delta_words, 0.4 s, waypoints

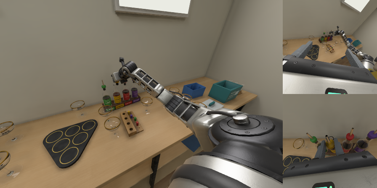R -170 264 602, -53 57 63, 76 0 65, 27. L -379 -42 -21, 24 33 91, 97 -19 -18, 110. Base. Head -42 32. Camera 526, 0 53 85, 100 0 0

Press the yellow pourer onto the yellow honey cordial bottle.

R left 28 down 7 away 33 close 27 L away 1 B500500500 E499500
